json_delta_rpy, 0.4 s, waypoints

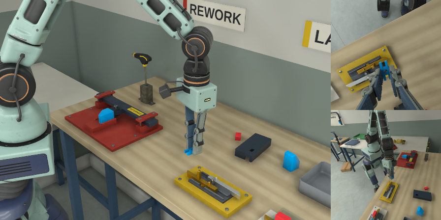R 463 -121 118, 0 1 -100, -25 97 1, 17. Base. Camera 152 -938 667, 24 86 -45, 96 -28 -1

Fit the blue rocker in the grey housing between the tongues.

{"arm": {"position": {"x": 30.7, "y": -58.2, "z": -18.3}, "rotation": {"roll": -0.3, "pitch": 0.0, "yaw": 12.5}, "grip": 0.00}, "base": {"forward": -0.2, "left": 0.1, "turn_left": 0.0}}
